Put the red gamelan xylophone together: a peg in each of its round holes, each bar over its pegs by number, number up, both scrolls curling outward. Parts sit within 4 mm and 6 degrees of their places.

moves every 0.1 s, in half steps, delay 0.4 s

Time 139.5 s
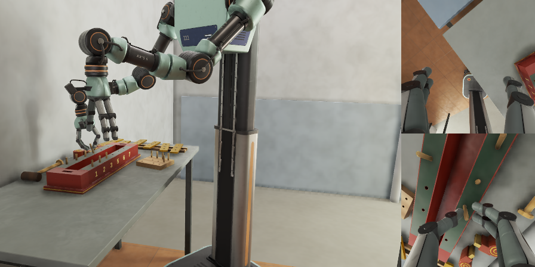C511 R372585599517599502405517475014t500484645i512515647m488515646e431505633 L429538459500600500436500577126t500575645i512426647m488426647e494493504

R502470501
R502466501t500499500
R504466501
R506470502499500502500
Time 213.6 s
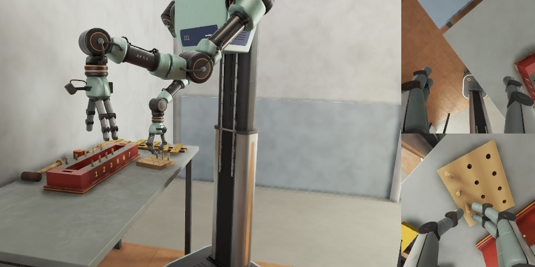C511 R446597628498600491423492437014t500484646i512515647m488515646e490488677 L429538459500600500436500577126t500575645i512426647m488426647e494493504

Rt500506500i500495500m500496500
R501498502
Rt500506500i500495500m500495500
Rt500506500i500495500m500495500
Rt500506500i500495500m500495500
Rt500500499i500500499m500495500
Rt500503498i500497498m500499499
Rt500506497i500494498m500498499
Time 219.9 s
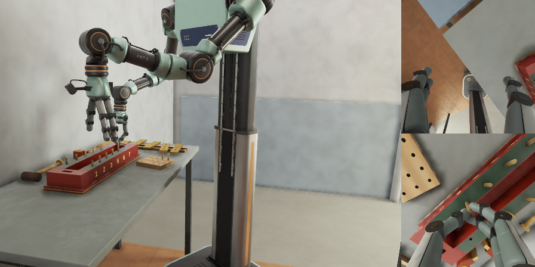C511 R402582611495599486423487437000t500495644i512510647m488502644e457494673 L430538459500600500436500577126t500575645i512426647m488426647e494493504

R502500501t500503499i500495498m500498499
R502498501t500499500i500501500m500501500
Rt500498500i500502500m500502500
Rt500497500i500503500m500503500
Rt500496500i500503500m500504500
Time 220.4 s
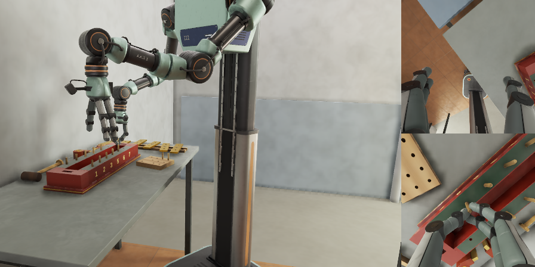C511 R402582611495599485423487437000t500494645i512510647m488502644e457494673 L430538459500600500436500577126t500575645i512426647m488426647e494493504

Rt500492500i500505499m500508501
R502494499i500503499m500508502
R502490499i500501500m500507502
R504488501i500499500
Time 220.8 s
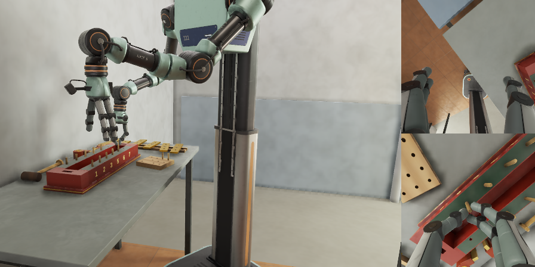C511 R402582612495599486423487437001t500491645i512514647m488505644e457494673 L429538459500600500436500577126t500575645i512426647m488426647e494493504

R504486501t500499501m500503501
R502490501
hold
hold
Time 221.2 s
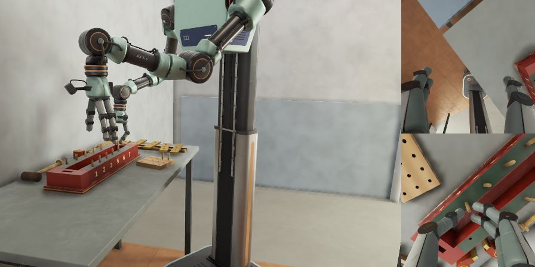C511 R402581611495599486423487437013t500484645i512516647m488513646e456494674 L429538459500600500436500577126t500575645i512426647m488426647e494493504

R502484499506500495500
R501472498512498489500
R496474493516498482500
R491484489516498480500
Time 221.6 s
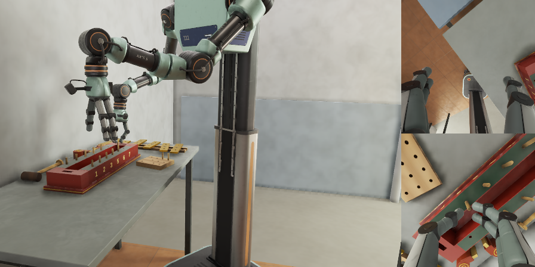C511 R402580612495599486423487437014t500484646i512516646m488515646e456493674 L429538459500600500436500577126t500575645i512426647m488426647e494493504

R491494483516498480500
R491500483516498482500
R493502483512500487500
R495504488507500492500
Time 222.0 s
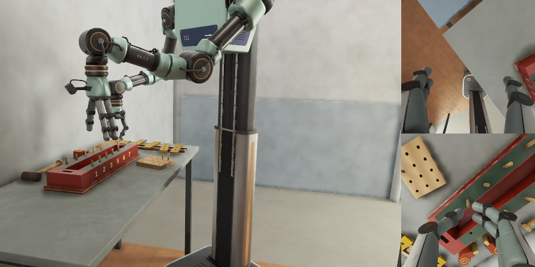C511 R401575610506600495423502436014t500484646i512515646m488515646e451497668 L429538460500600500436500577126t500575645i512426647m488426647e494493504

R499506496
R502506501
R504506501502500501500
R504508501
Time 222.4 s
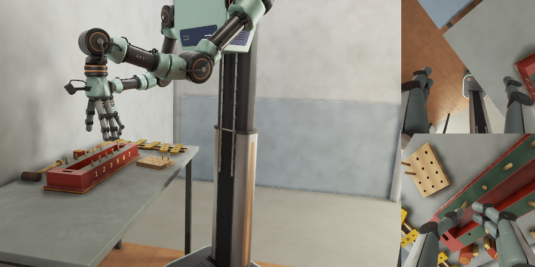C511 R399576607517598504425516436014t500484646i512515646m488515646e448504656 L429538459500600500436500577126t500575645i512426647m488426647e494493504

hold
hold
hold
hold
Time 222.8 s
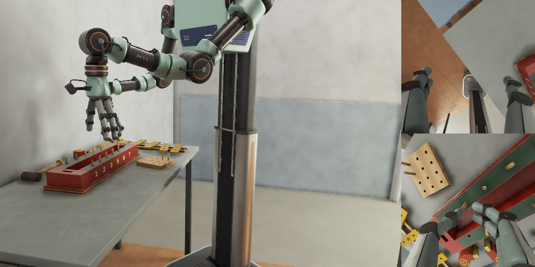C511 R399578607518598505425517436014t500484646i512515646m488515646e449505655 L429538460500600500436500577126t500575645i512426647m488426647e494493504

R504506501
R506512502
R505516504
R505522504
R503520503498500501500t500498501
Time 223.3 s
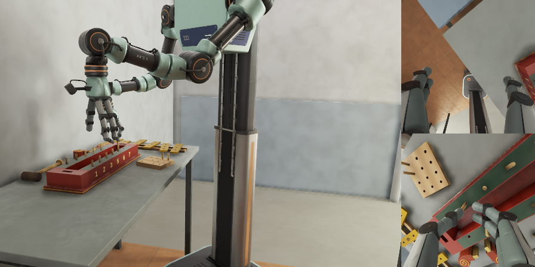C511 R399578607517598505425517436014t500484645i512515646m488515646e449505654 L429538459500600500436500577126t500575645i512426647m488426647e494493504

hold
Rt500497502
Rt500496502
Rt500496503
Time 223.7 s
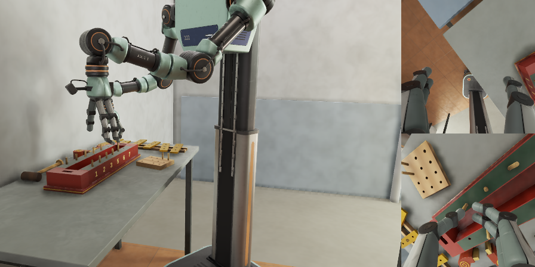C511 R400580607517598505425516436012t500486644i512515646m488515646e449505654 L430538459500600500436500577126t500575645i512426647m488426647e494493504

R503518505t500495503
R502524507
R504524507t500494504
hold
Rt500492505
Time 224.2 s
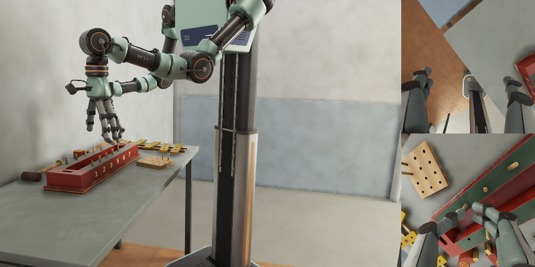C511 R399580607517598504425516436012t500486644i512515646m488515646e449505654 L430538459500600500436500577126t500575645i512426647m488426647e494493504

Rt500490506
Rt500489506
R506524508t500488506
Rt500488506
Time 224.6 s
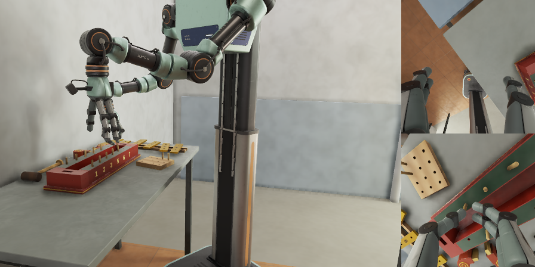C511 R399580607517598505425516436010t500488643i512515646m488515646e449506654 L430538459500600500436500577126t500575645i512426647m488426647e494493504

R507526511t500488506
Rt500489505
hold
hold
Rt500494502
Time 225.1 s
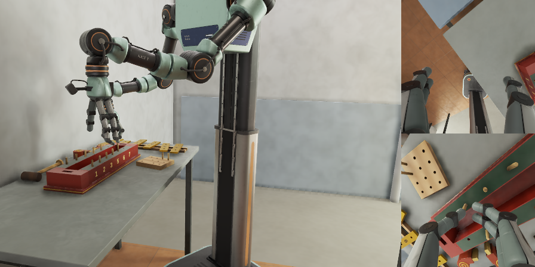C511 R400580607517598505425516436014t500484646i512515646m488515646e449506654 L430538459500600500436500577126t500575645i512426647m488426647e494493504

Rt500495502
R503524503t500496502
R500528500t500497502
R502528501t500499501
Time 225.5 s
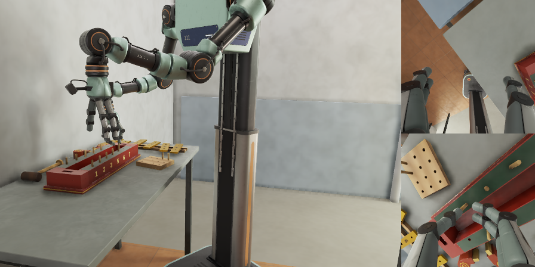C511 R399581608518598505425517436017t500480647i512515646m488515646e449506654 L430538459500600500436500577126t500575645i512426647m488426647e494493504

R503528503t500501501
R503528503t500502501
Rt500502501
Rt500503501
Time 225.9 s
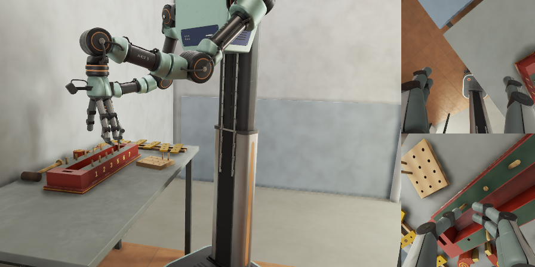C511 R399581607518598505425517436019t500479647i512515646m488515646e449506652 L430538459500600500436500577126t500575645i512426647m488426647e494493504

R503530503t500504501
R502530501t500504501
R502528501t500504501
hold
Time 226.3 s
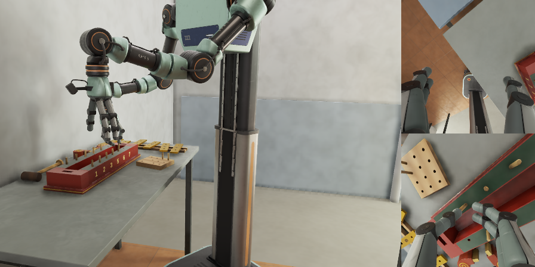C511 R399581608518598506425518436017t500480646i512515646m488515646e449506652 L430538459500600500436500577126t500575645i512426647m488426647e494493504

Rt500502502
hold
hold
R503526503t500500502
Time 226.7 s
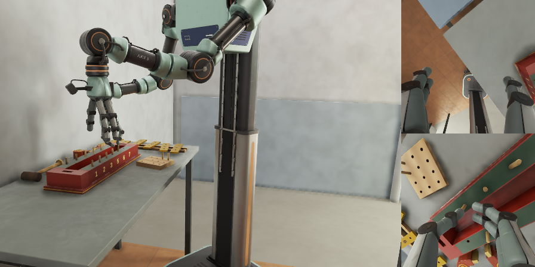C511 R399582607518598505425517436013t500485645i512515646m488515646e449506652 L430538459500600500436500577126t500575645i512426647m488426647e494493504

R501528502t500499502
R501532502
R503534503
R505538504t500498503
R503540503
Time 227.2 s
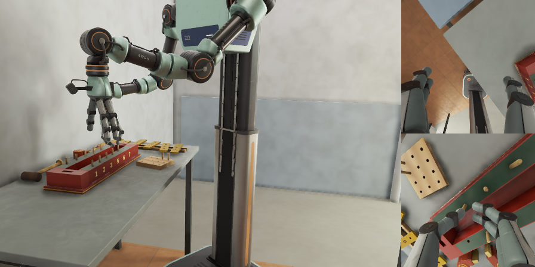C511 R399582607518598505425517436012t500486645i512515646m488515646e449506652 L430538459500600500436500577126t500575645i512426647m488426647e494493504

hold
Rt500496503
Rt500496504
hold
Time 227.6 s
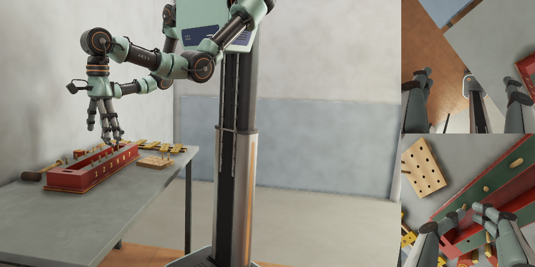C511 R399583608518598506425517436011t500487644i512515646m488515646e449507651 L430538459500600500436500577126t500575645i512426647m488426647e494493504

Rt500496504
R506528502
R504516501
R504504501t500496503
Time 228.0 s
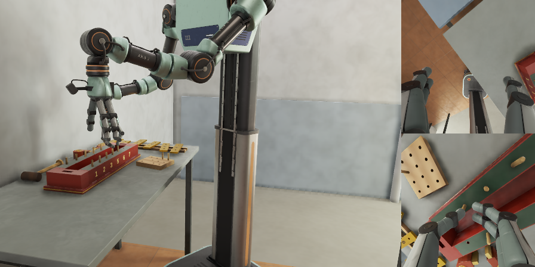C511 R399584608518598506425517436012t500486645i512515646m488515646e449507651 L430538459500600500436500577126t500575645i512426647m488426647e494493504

R502494501
R504484499500500500500
R508470500499500502500
R513462504497498503500t500500499
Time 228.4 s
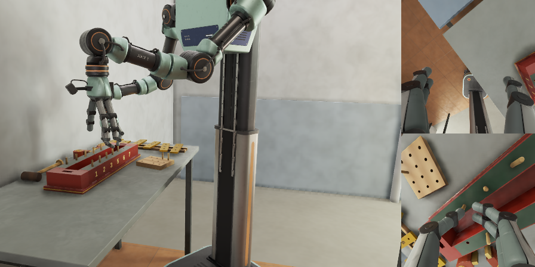C511 R399584607518598505425517436013t500484647i512515646m488515646e449507652 L430538459500600500436500577126t500575645i512426647m488426647e494493504

R540468514496496505500t500502498
R570480523494494507500t500502498
R591490529491494510500
R603496533491492510500
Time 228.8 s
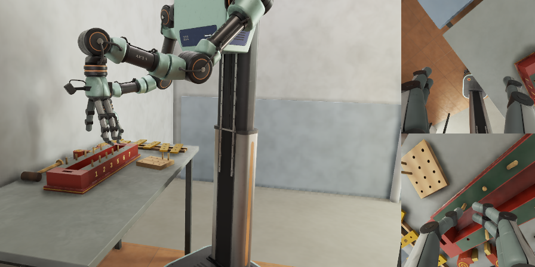C511 R399578607517599504425515435016t500482648i512515646m488515646e450505656 L429538459500600500436500577126t500575645i512426647m488426647e494493504

R604500535491492510500
R604500535493492510500
R605502533491492510500
R603506533491492510500
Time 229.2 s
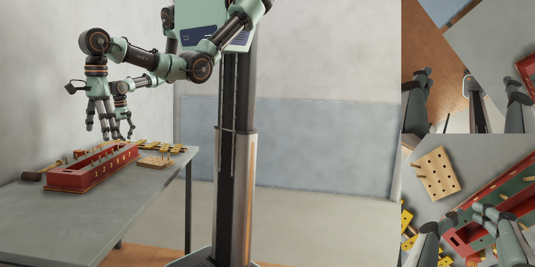C511 R417576613510599500428507431014t500484646i512515646m488515646e461496672 L429538460500600500436500577126t500575645i512426647m488426647e494493504

R593514530491492510500
R582524527493492508500
R565540521496494505500
R548552514
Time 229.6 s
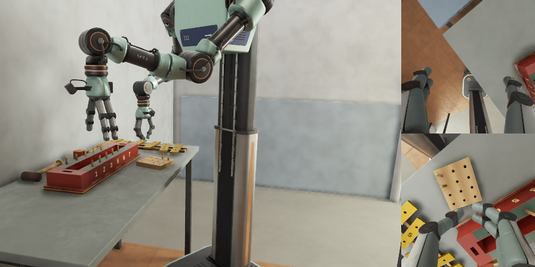C511 R439577620503600494432497427014t500484646i512515646m488515646e477484683 L429538459500600500436500577126t500575645i512426647m488426647e494493504

R525550506
R508538502
R501524502
hold
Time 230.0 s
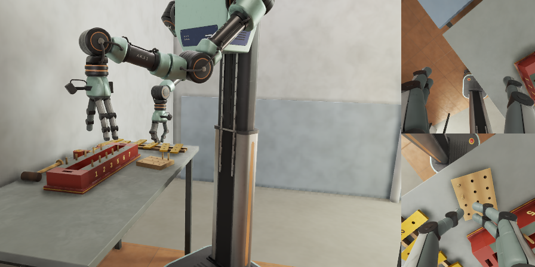C511 R453585625499600491435492424014t500484646i512515646m488515646e495481681 L430538459500600500436500577126t500575645i512426647m488426647e494493504

R502500501
hold
hold
hold
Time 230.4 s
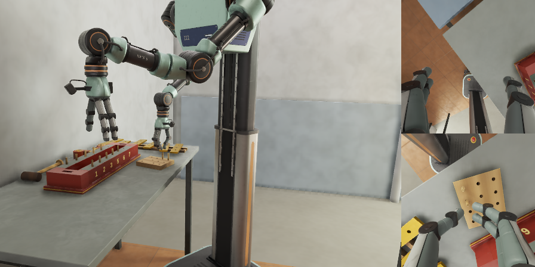C511 R453590625499600491435492424014t500484646i512515646m488515646e497484677 L429538459500600500436500577126t500575645i512426647m488426647e494493504

hold
R502510499
R502520499
R502524499
R502522499
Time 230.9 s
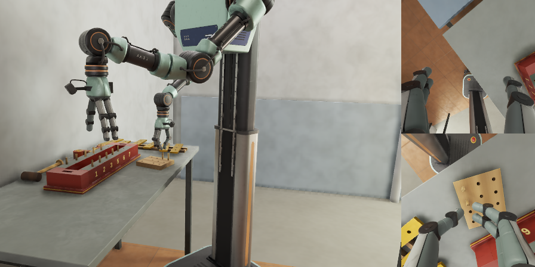C511 R453590625499600491435492424014t500484646i512515646m488515646e497484677 L429538459500600500436500577126t500575645i512426647m488426647e494493504

R502520499
R502516501
R500510500
hold
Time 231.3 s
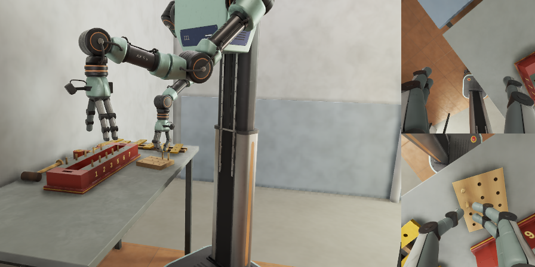C511 R453594624499600491435492424014t500484646i512515646m488515646e498487674 L429538459500600500436500577126t500575645i512426647m488426647e494493504

R502500501
hold
hold
hold
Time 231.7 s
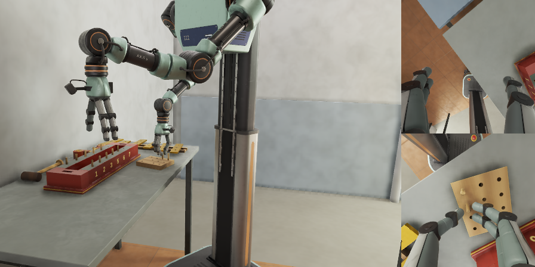C511 R453598624499600491435492424014t500484646i512515646m488515646e498489673 L429538459500600500436500577126t500575645i512426647m488426647e494493504

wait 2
Rt500506499i500495500m500495500
hold
Rt500506500i500495500m500495500
Rt500504500i500495500m500495500
Rt500504500i500495500m500495500
Rt500499500i500500499m500495500
Rt500503499i500498499m500499499
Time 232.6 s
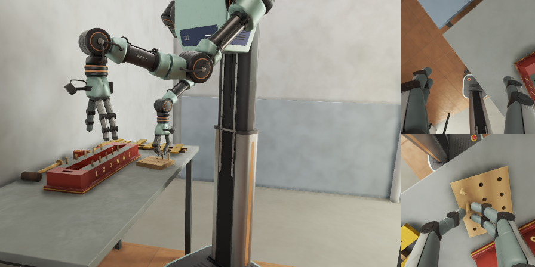C511 R453598624499600491435492424005t500489645i512512647m488511647e498489673 L429538459500600500436500577126t500575645i512426647m488426647e494493504

Rt500506497i500495498m500498498
Rt500509496i500493497m500497497
Rt500507497
Ri500492497m500498499
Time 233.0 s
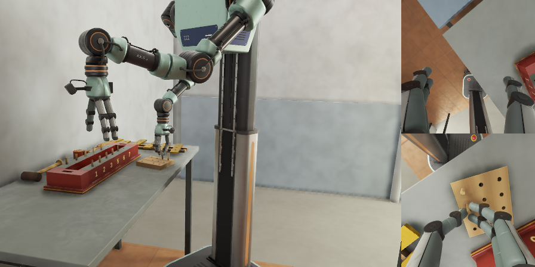C511 R453598624499600491435492424001t500490646i512510647m488506647e498489673 L429538459500600500436500577126t500575645i512426647m488426647e494493504

hold
hold
Rt500510495i500489495m500495498
R500496500t500514493i500486494m500492497
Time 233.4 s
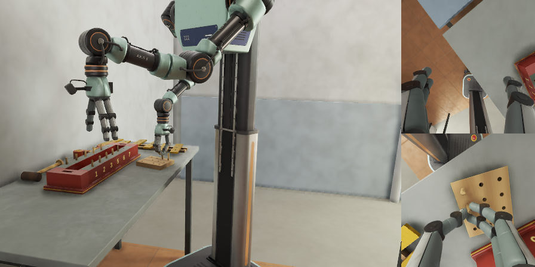C511 R453598624499600491435492424000t500493645i512510647m488504644e498489673 L429538459500600500436500577126t500575645i512426647m488426647e494493504

R502482501i500485494
R502466501
R501450502500502500500i500485493m500494497
R499440502
R491426502500504500500
R479418502500506500500
